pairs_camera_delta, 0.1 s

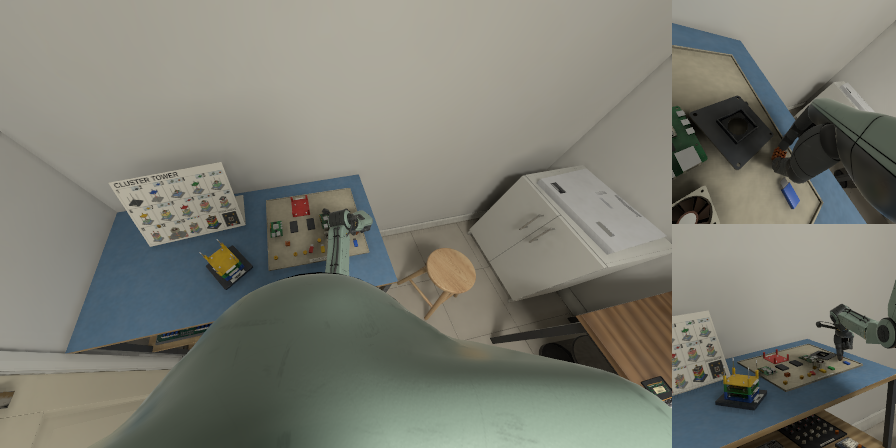R 95 29 1028, 0 53 85, 75 -56 35, 4, tips 19 39 148, 21 72 150, 8 52 81, -13 49 73. Base. Camera 912, 0 -53 -85

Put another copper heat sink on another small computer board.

position x=+0 y=-1 z=-2 grip=-4 thumb thumb_x=+3 thumb_y=+18 thumb_z=-6 index index_x=+3 index_y=-18 index_z=-6 middle middle_x=+0 middle_y=+0 middle_z=-4 ring ring_x=+0 ring_y=+1 ring_z=-3 | base forward=+0 left=+0 turn_left=+0.0
